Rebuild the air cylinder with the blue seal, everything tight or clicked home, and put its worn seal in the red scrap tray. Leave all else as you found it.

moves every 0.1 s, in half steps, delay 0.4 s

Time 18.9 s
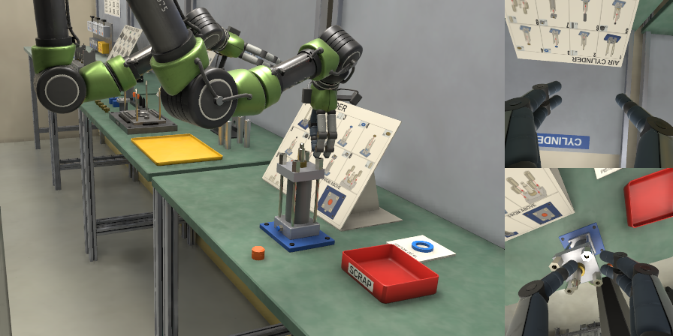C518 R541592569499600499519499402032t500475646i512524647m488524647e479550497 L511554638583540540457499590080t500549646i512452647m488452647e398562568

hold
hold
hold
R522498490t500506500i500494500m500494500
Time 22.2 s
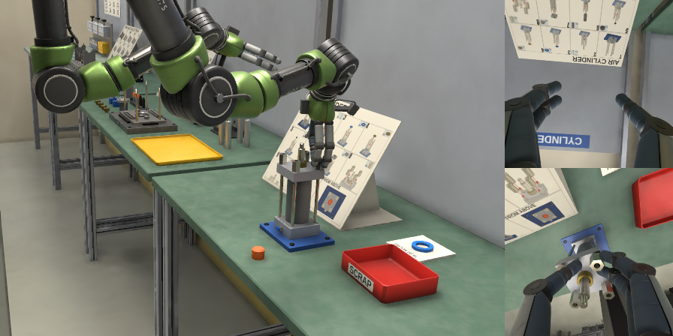C518 R541598571500600499518499402021t500481645i512521648m488518646e479550498 L510553637583540540457499590080t500549646i512452647m488452647e398562567

R534494529t500504499
R556496478t500501499
R511500449i500493498
R455502461i500498499
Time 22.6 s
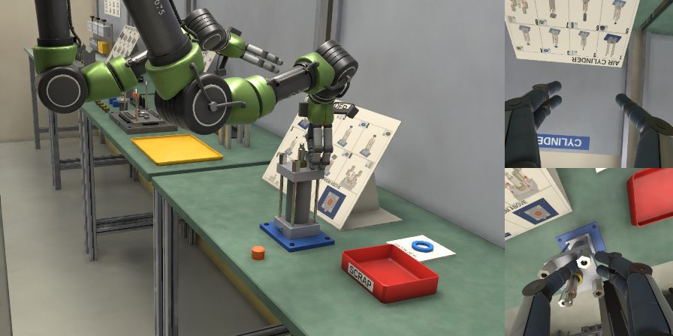C518 R539598568500600500518500402021t500480646i512517647m488518646e476552494 L511554638583540540457499590080t500549646i512452647m488452647e398562568

R447502514t500501500
R481500552
R535494530t500504500
R556496478t500501500
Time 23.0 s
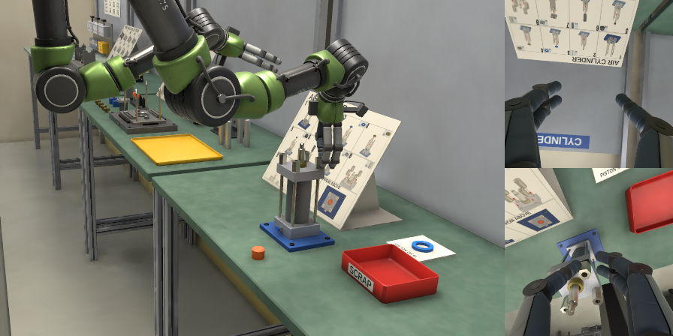C518 R545597568500600500518500402020t500481645i512518647m488518647e480550497 L510554638583540540457499590080t500549646i512452647m488452647e398562568

R511500449i500493498
R456500460
R447502514i500499500
R479502551
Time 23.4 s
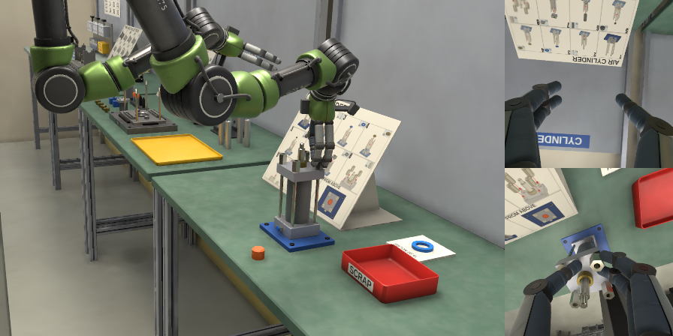C518 R541598571499600499518499402021t500482645i512521647m488519647e479550498 L510553637583540540457499590080t500549646i512452647m488452647e398562567

R533496529t500504499
R556498478t500501500
R512500449i500493498
R457500462
